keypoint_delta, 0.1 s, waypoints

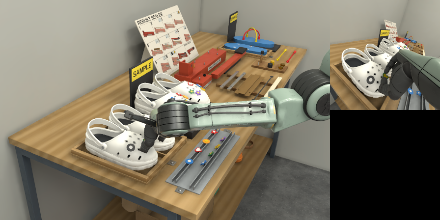R -44 580 877, -35 91 23, 21 -16 96, 6, tips 23 36 129, 24 71 131, 8 53 80, -13 50 72. Base. Camera 644, 1 47 88, 100 -2 0

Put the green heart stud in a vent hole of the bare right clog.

R501504503492494506488496494t500503499i500498498m500500501r500500500 B500500500
